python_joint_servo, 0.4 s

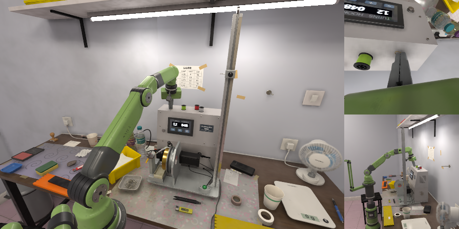R joints -35 48 34 -20 98 -62, 461 375 363, 13 30 -94, -93 38 -1, 0. Camera 45 -399 666, 45 82 -36, 88 -48 0
arm.servo_j([-0.616, 0.836, 0.596, -0.350, 1.707, -1.090])
arm.gripper.move(0.000)

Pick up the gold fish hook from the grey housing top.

arm.servo_j([-0.601, 0.853, 0.580, -0.299, 1.789, -1.420])
